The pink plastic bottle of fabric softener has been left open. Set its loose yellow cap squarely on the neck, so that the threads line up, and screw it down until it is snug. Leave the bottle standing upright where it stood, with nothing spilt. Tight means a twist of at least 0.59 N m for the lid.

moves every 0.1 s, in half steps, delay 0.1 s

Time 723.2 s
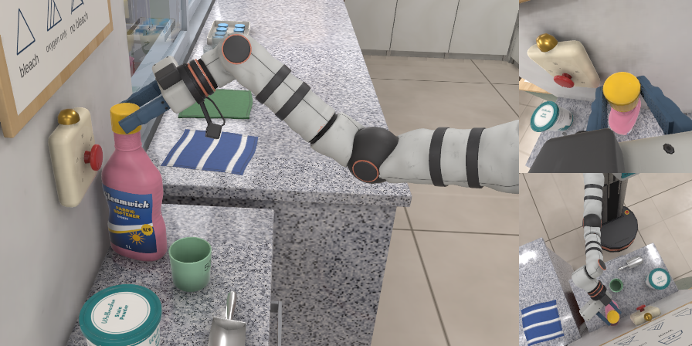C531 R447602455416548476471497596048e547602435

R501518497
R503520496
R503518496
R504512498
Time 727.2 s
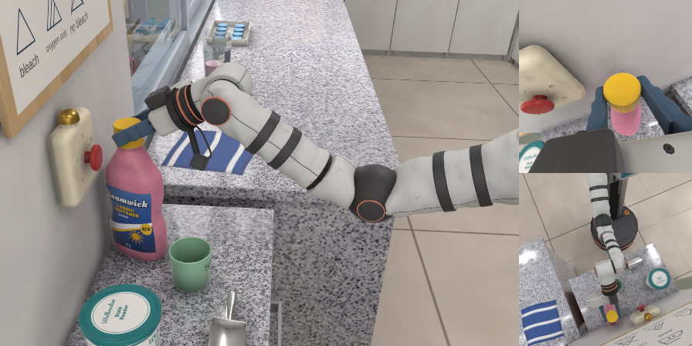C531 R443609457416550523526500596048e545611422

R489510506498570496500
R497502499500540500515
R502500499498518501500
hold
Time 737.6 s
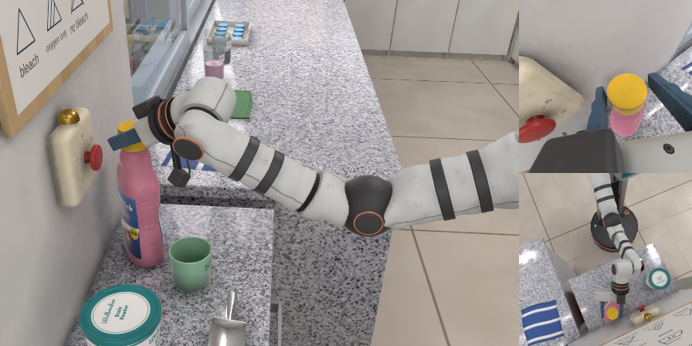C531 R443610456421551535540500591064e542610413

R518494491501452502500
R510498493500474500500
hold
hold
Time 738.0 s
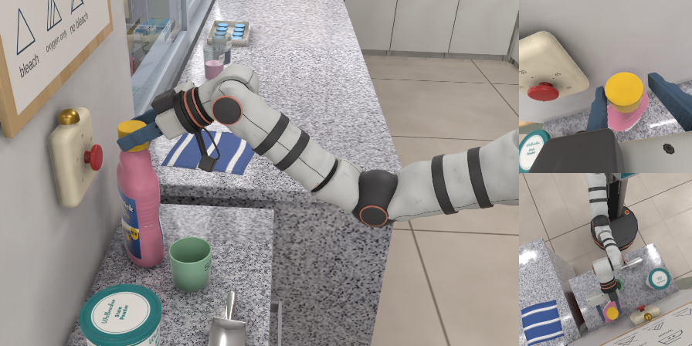C531 R446610454414550508509499600064e547615424

R504498498
hold
R506498503
R506496508498500501460
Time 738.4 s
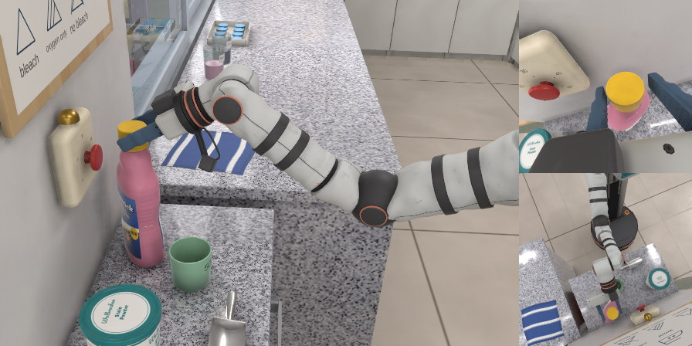C531 R446609454414550508510500600064e548615424

R505496506498500501460
R504496503500500500460
hold
R503498496500500500490
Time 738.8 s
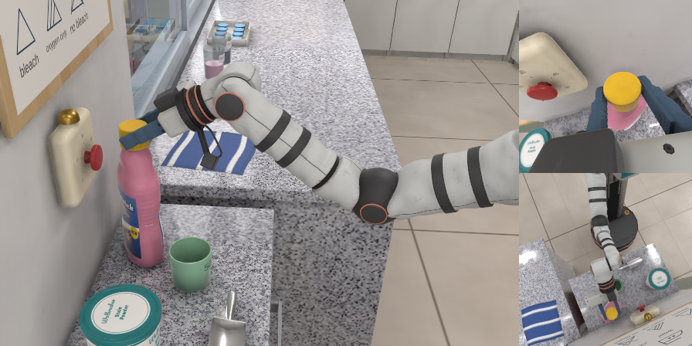C531 R447609456414550508509501600049e548614426

R503498496501500502490
R503498496500500500490
R500502500499502498500
R498508501499504498500
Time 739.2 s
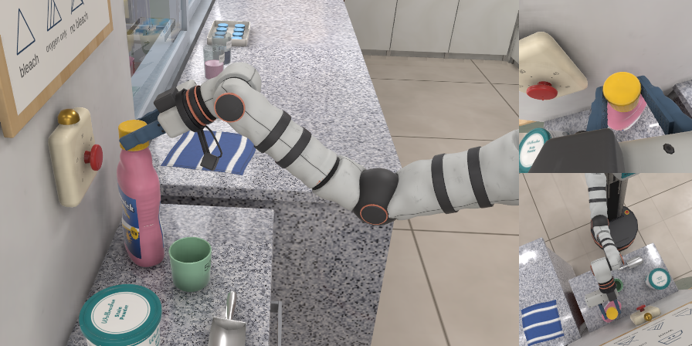C531 R447609455414550508510500600048e548615425

R496512502496506497500
R495518503495510496500
R493522504495514496500
R491526505495518494500
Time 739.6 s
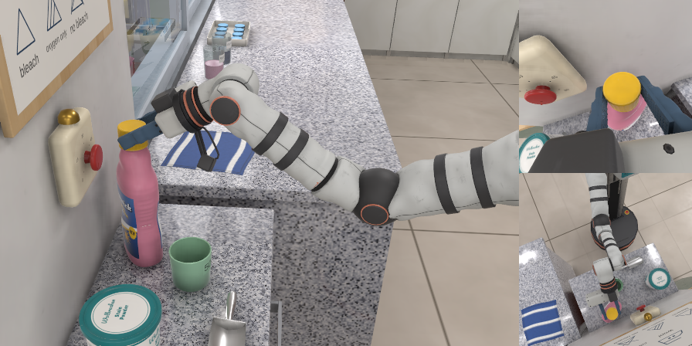C531 R446609456414550513515500599048e547614424

R489530508492530493500
R488534511492542493500
R488536511491552491500
R488536511491558491500
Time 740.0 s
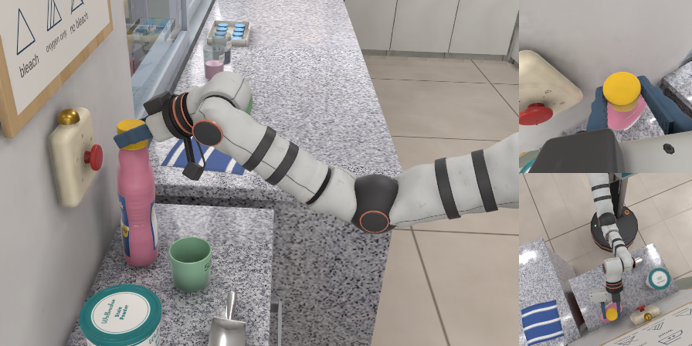C531 R444609458422549538544501590048e543611415

R489532506492548493500
R494528501490534494500
R495526498491518496500
hold
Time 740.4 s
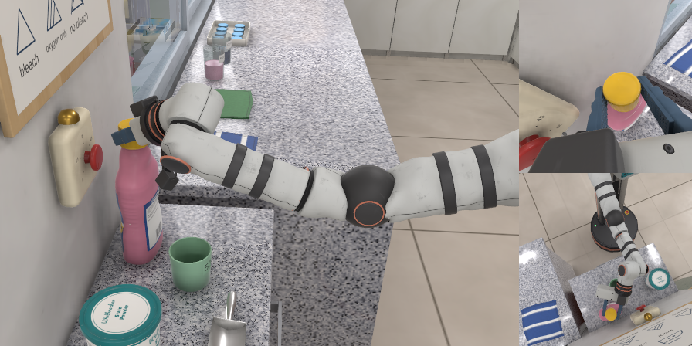C531 R444609460435550557566500575048e539605410

hold
R496526500
R494528505490502498500
R494530505490504498500
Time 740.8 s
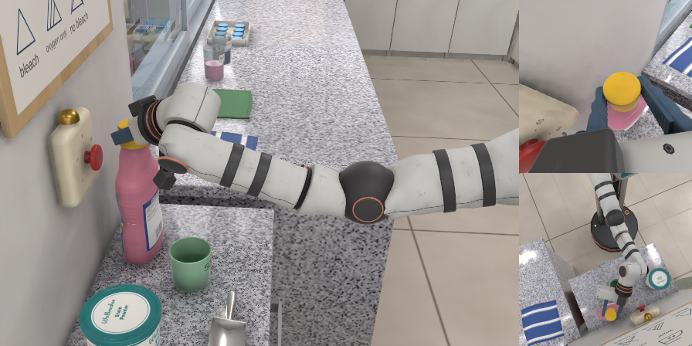C531 R443609460436551557566500575048e538602410

R493530504491506500500
R493530504491510500500
R493530504491512500500
R493530504491510500500
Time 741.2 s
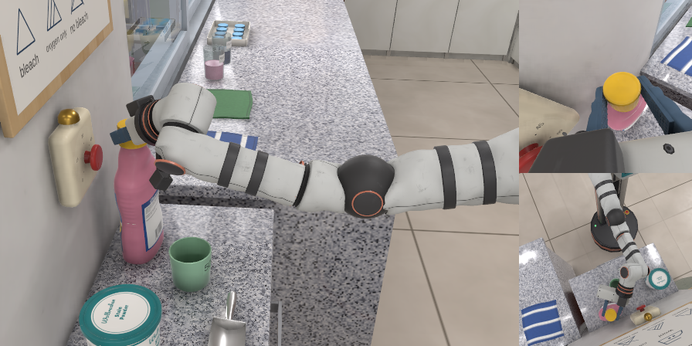C531 R443609461438550560569500572048e538601410

R495530503491508500500
R495530503491506500500
hold
hold
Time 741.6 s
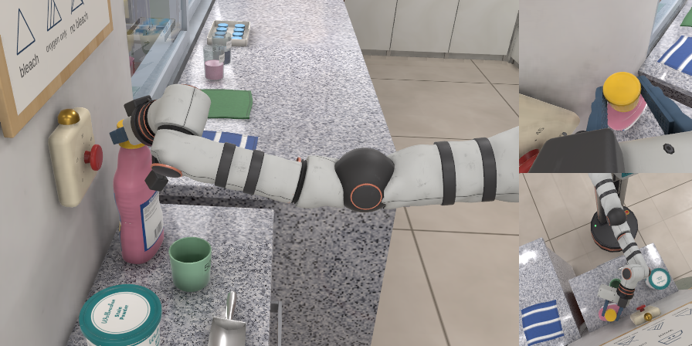C531 R443609461440551562572500569048e537598409

R498520501494498501500
R502510499496492502500
R503504494498474501500
R508498489498454501500
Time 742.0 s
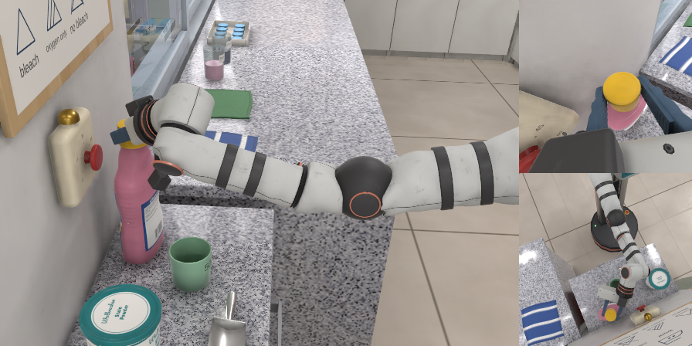C531 R443609461437551559568500573048e538601410

R512498485498428501500
R517498480499408503500
R519498476499400503500
R519500476499402503500
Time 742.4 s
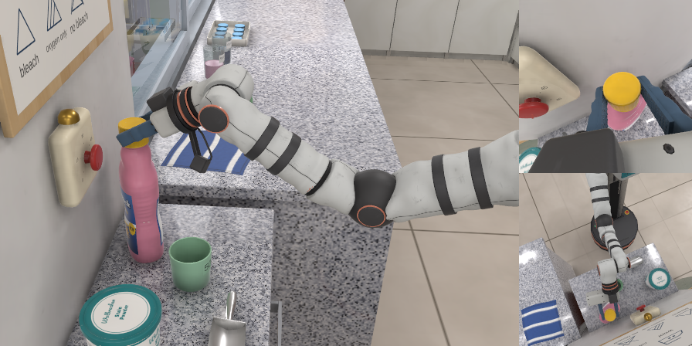C531 R446609458415551514516500599048e545613421

R519498484500428500500
R513498491500458500511
R506498495499480503500
hold
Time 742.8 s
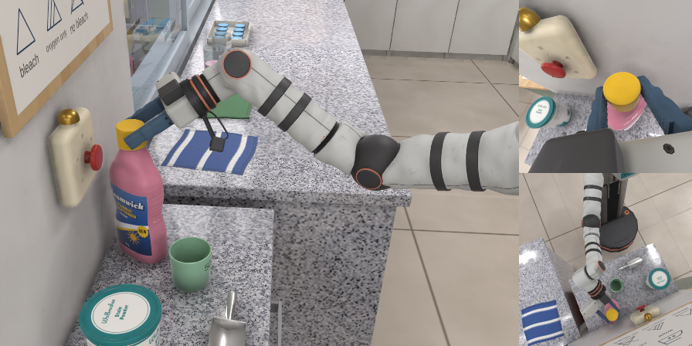C531 R448609455418550473468500595050e549605436

R504498498500500500500
R504498498
R504498495
hold
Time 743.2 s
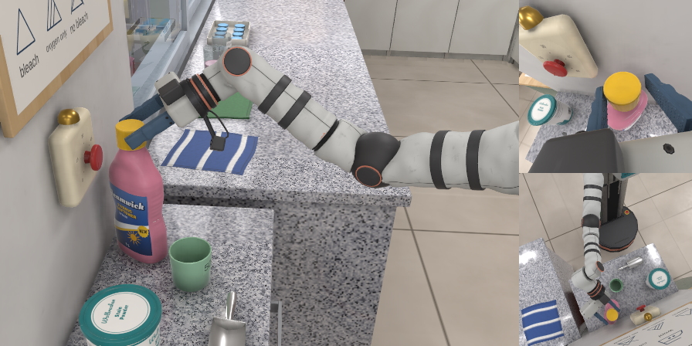C531 R448609455418550472468500595059e549605436

hold
hold
R499500498500498500460
R499500498500498500460
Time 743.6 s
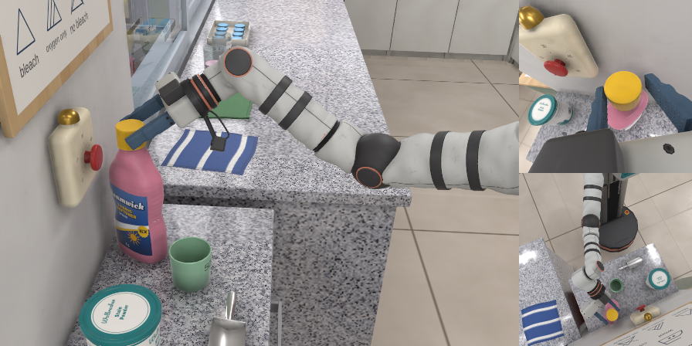C531 R448609455418550472468500595059e548604436

R501498497500500500460
R504498498501500502460
R504498498500500500490
R501502497499500498490
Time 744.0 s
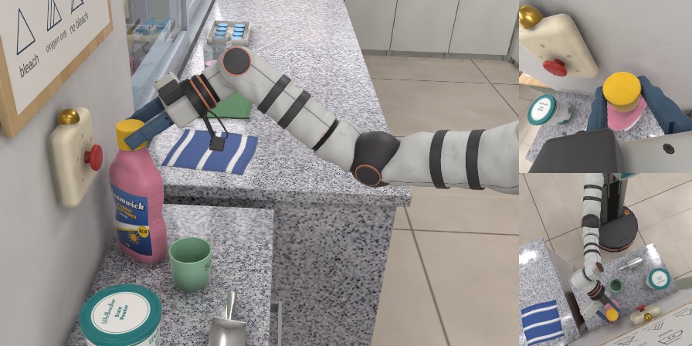C531 R448609455418550472467500595048e549604436

R501508497499500498490
R500514500498500496500
R498518501497500495500
R498524501
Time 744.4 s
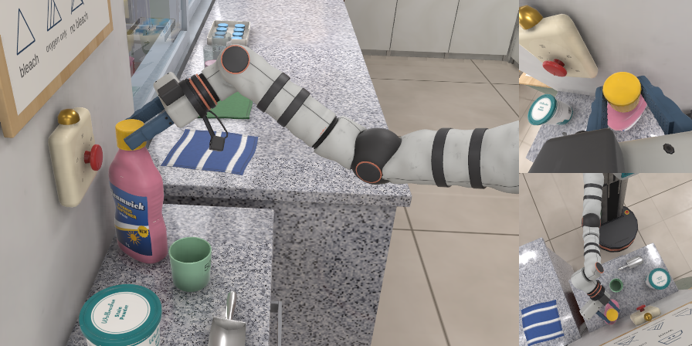C531 R448609455418550472467500595048e548603436

R496526502498500492500
R496528500
hold
hold
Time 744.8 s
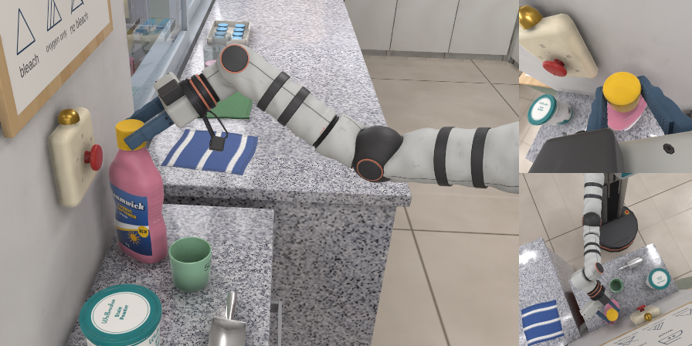C531 R448610455418550472467500595048e547602435

R494530501497504490500
R490534503495510491500
R488538504494516489500
R487542505495520487500
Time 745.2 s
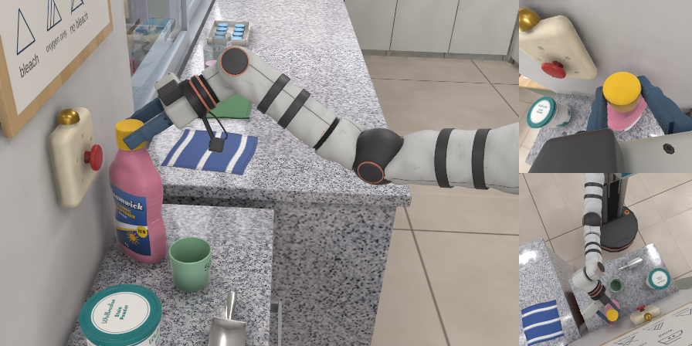C531 R447609455417550476473500596048e547603434

R487542505494526488500
R487542505494532488500
R488538504494528489500
R493506504500492500500
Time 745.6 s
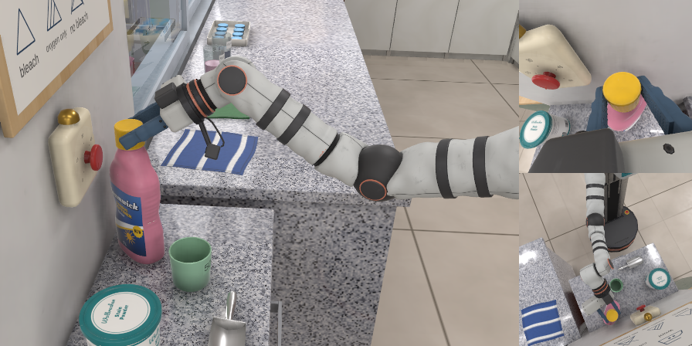C531 R446610456414550491490500599048e547608431

hold
hold
hold
R498508496
